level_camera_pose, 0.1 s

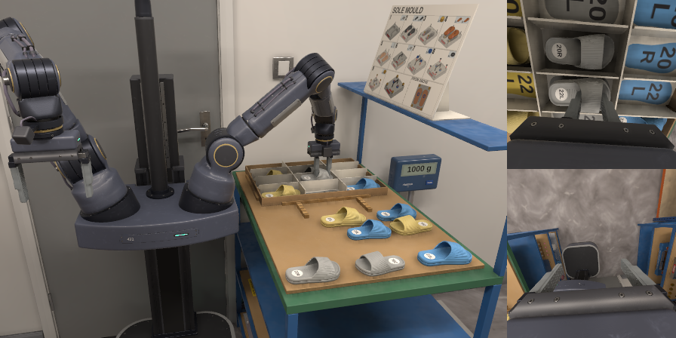R -389 336 736, 0 100 0, -98 0 -18, 110. L 258 572 1432, 1 100 1, 98 -1 17, 33. Base. Camera 642, 0 36 93, 100 0 0
R403584434500600500402500482110 L564643608501600501598499517033 B500500500

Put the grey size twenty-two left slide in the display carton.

L564648608501600501598499517032
